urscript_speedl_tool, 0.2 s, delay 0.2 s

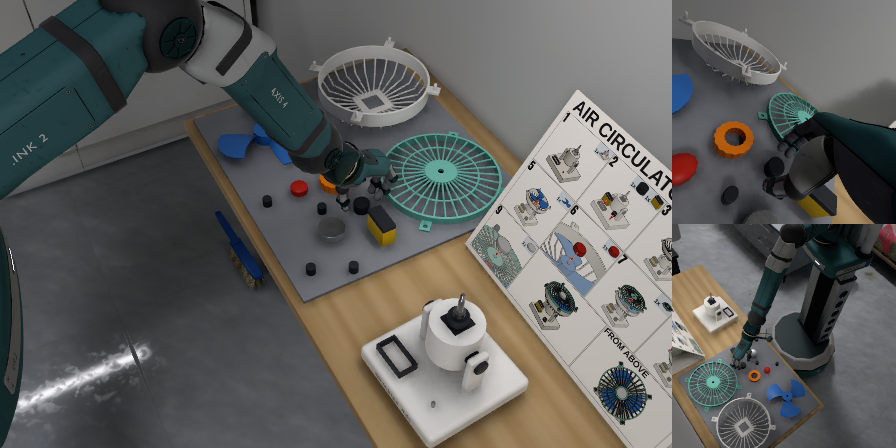R 35 887 846, -8 99 10, 82 1 57, 42, tips 15 18 125, 21 75 125, 4 75 125. Base. Camera 926, -1 75 66, 100 1 0

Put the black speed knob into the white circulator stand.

speedl(in_tool([-0.002, 0.002, 0.004, 0.00, 0.00, 0.00]), a=5)
rq_move(143)
set_thumb([0.000, 0.000, 0.000])
set_index([0.000, 0.000, 0.000])
set_middle([0.000, 0.000, 0.000])
set_base([0.000, 0.000, 0.00])
